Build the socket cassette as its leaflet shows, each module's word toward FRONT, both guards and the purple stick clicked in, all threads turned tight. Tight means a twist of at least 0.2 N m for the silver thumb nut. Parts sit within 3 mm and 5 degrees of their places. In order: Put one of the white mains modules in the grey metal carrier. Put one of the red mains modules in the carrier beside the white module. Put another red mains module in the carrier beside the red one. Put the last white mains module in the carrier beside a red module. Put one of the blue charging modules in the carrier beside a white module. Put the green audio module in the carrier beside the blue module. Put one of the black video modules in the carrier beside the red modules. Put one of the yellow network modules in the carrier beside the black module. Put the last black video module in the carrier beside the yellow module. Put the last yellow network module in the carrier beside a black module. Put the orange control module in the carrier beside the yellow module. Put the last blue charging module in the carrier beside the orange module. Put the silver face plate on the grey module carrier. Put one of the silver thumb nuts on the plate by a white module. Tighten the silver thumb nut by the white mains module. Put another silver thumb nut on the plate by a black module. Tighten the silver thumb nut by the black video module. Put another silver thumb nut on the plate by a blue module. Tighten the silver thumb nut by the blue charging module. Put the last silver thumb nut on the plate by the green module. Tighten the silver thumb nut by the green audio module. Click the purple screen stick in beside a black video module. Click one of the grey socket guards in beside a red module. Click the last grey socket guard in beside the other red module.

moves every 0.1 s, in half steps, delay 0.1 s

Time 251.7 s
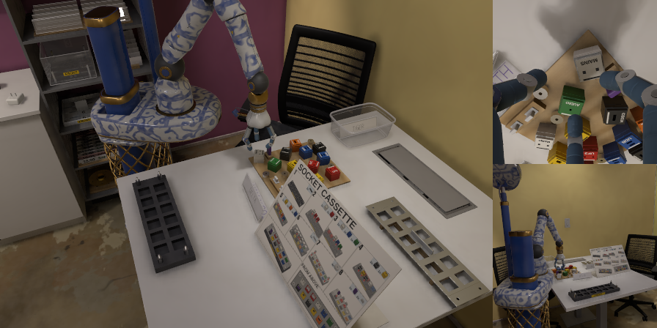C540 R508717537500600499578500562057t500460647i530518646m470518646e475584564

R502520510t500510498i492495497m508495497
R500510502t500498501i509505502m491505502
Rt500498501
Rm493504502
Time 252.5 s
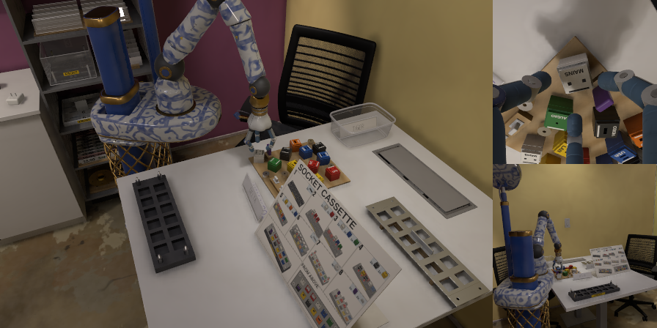C540 R508721540500600500578500562054t500464647i530517646m470517646e478586563

R498526500
R498534500502500498500
R498536498
R498534498
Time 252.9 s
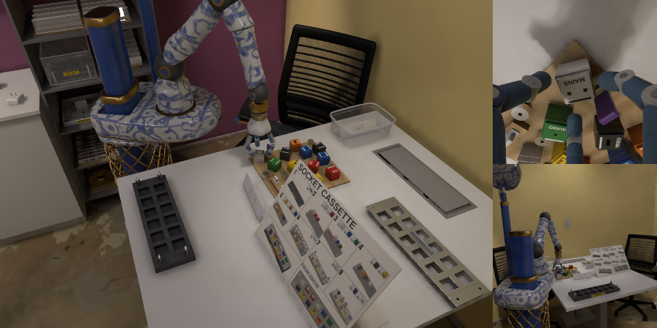C540 R508728539500600500578499562054t500464647i530517646m470517646e481590559

R498524500
R500514500
hold
hold
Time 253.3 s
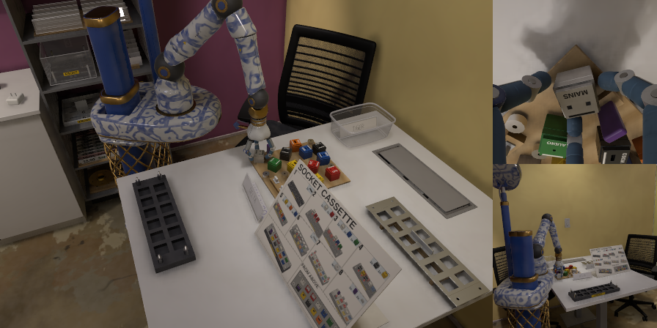C540 R508731540501600500578499562054t500464647i530517646m470517646e483593557

hold
Rt500505500i496498501m504498501
Rm504498501
Rt500505500m504498500
Rt500505500i495497500m505497500
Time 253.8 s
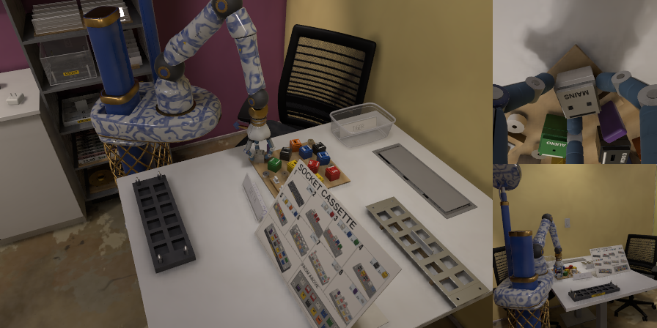C540 R508731540501600500578499562046t500469647i527516647m473515647e483593557

Rt500501500i499499500m506497500
Rt500503499i497498499m503498499
Rt500507497i491494496m509495496
Rt500512496i484491494m513492494
R500496500t500513495i483490493m515491493
R498488500
